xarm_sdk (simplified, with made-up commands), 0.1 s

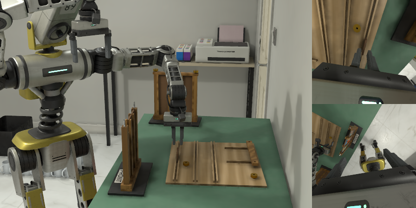R 340 31 489, 0 0 -100, 0 -100 0, 110. L 334 401 89, 0 0 -100, -66 -75 0, 19. Base. Camera 1604 -609 762, -78 55 -30, 58 81 -1
right.set_servo_cartesian([339.8, 30.6, 489.0, -179.9, 0.0, 0.0])
right.set_gripper_position(850)
left.set_servo_cartesian([333.8, 401.1, 89.0, -179.9, -0.2, -41.1])
left.set_gripper_position(143)
base.move(0.0, 0.0, 0.0)

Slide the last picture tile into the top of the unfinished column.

right.set_servo_cartesian([339.8, 30.7, 488.9, -179.9, 0.0, 0.0])
left.set_servo_cartesian([334.0, 400.1, 84.2, -179.9, -0.2, -41.1])
